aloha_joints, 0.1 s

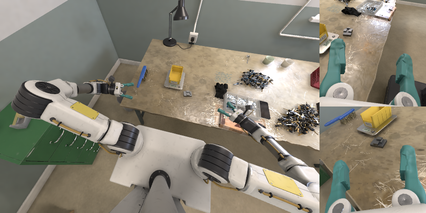R joints 106 77 61 117 20 42 55, 411 -301 191, 66 73 -19, 74 -67 -1, 72. L joints 92 45 46 117 -146 -80 -150, 339 278 263, 26 -95 -18, -95 -22 -20, 72. Torso joints 658. Camera 4 16 782, 46 12 -88, 24 -97 0
[1.600, 0.790, 0.801, 2.036, -2.545, -1.401, -2.626, 1.00, 1.853, 1.341, 1.061, 2.045, 0.341, 0.738, 0.953, 1.00, 0.658]

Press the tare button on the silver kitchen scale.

[1.601, 0.781, 0.803, 2.034, -2.540, -1.409, -2.622, 1.00, 1.856, 1.332, 1.070, 2.053, 0.345, 0.736, 0.959, 1.00, 0.634]
